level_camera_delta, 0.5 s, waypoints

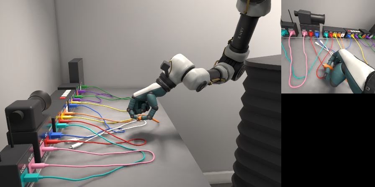R -4 285 693, -17 91 -39, -92 0 40, 0, tips 18 36 106, 19 55 108, 7 45 63, -10 43 56, -22 42 51. Base. Camera 1132, 0 26 96, 100 0 0

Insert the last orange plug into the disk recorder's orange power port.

R383485581506588496500t505530475i507472474m500500500r500500500l501499501
